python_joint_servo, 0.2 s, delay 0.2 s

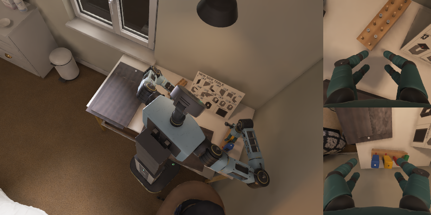R joints 58 71 -70 123 -104 87 -147, 390 -270 1105, 0 0 -100, 96 30 0, 85, tips 19 -50 131, 19 50 131, -19 50 131, -19 -51 131. L joints 51 37 -105 82 29 -60 -149, 445 250 842, 31 28 -91, 68 -73 1, 31, tips 19 21 132, 19 -26 132, -19 -26 132, -19 26 132. Torso joints 914. Base. Camera -310 -150 2448, 33 23 -91, 71 -70 8
right.servo_j([1.021, 1.238, -1.227, 2.143, -1.814, 1.510, -2.560])
right.gripper.move(0.085)
right.move_thumb(0.019, -0.050, 0.131)
right.move_index(0.019, 0.050, 0.131)
right.move_middle(-0.019, 0.050, 0.131)
right.move_ring(-0.019, -0.051, 0.131)
left.servo_j([0.884, 0.641, -1.835, 1.435, 0.501, -1.053, -2.598])
left.gripper.move(0.031)
left.move_thumb(0.019, 0.021, 0.132)
left.move_index(0.019, -0.026, 0.132)
left.move_middle(-0.019, -0.026, 0.132)
left.move_ring(-0.019, 0.026, 0.132)
torso.move(0.914)
base.move(0.000, 0.000, 0.000)

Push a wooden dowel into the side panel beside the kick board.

right.gripper.move(0.084)
left.servo_j([0.900, 0.690, -1.802, 1.327, 0.603, -0.973, -2.673])
left.gripper.move(0.012)
left.move_thumb(0.019, 0.014, 0.130)
left.move_index(0.019, -0.013, 0.129)
left.move_middle(-0.019, -0.013, 0.129)
left.move_ring(-0.019, 0.013, 0.129)
